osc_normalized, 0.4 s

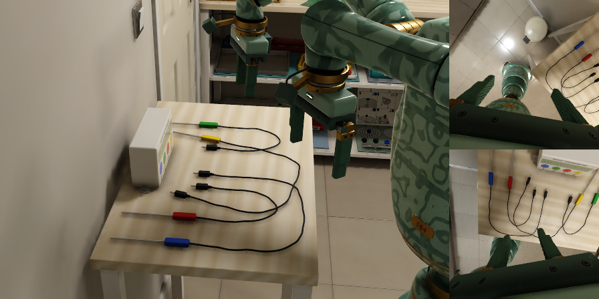R 340 -389 312, 5 -2 -100, -18 -98 1, 51. L 412 -21 364, 0 0 -100, 0 -100 0, 110. Base. Camera 924 642 878, -39 -75 -53, -89 46 1

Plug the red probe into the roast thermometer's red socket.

[0.140, -0.186, -0.493, -0.026, -0.073, -0.221, 0.49, 0.000, 0.000, 0.000, 0.000, 0.000, 0.000, -1.00, 0.000, 0.000, 0.000]
